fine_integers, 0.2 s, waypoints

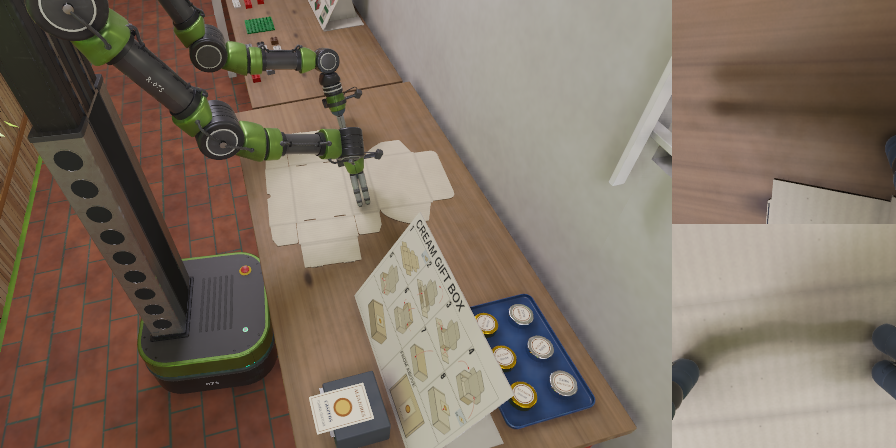R 588 -31 20, 17 -2 -99, 1 -100 2, 101, tips 0 -59 145, 12 58 147, -12 59 147. L 578 273 39, 20 30 -93, 2 -95 -30, 126, tips 0 71 147, 12 -74 147, -12 -74 147. Base. Camera 427 -1092 1052, 5 67 -74, 99 -12 -4
58825,-3060,1966,31095,108,2615,10095,0,-5926,14531,1152,5815,14651,-1151,5942,14656,57792,27287,3870,-28189,129,-2917,12610,0,7052,14739,1152,-7421,14671,-1151,-7425,14667,0,0,0

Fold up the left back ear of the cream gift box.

58638,-3194,940,31315,137,2665,8602,0,-5961,14551,1151,5801,14652,-1151,4943,14858,57868,27416,4152,-29337,-52,-3071,12610,0,7904,14337,1151,-7359,14647,-1152,-7416,14674,1,-13,1
